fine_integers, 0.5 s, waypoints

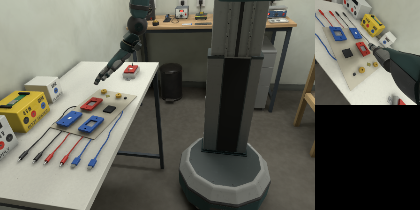R 312 -466 923, 7 14 -99, 28 -95 -11, 30, tips 56 104 74, 27 143 97, 4 153 101. Base. Camera 1089 -108 1334, -82 -22 -53, -22 97 -7
31226,-46584,92252,-29816,-4166,-1402,2959,5597,10375,7422,2669,14328,9680,423,15340,10147,0,0,0

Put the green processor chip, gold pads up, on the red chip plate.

30196,-48493,92114,-30661,-6729,-30,3003,5594,10379,7417,2690,14313,9637,411,15401,10083,6,0,1
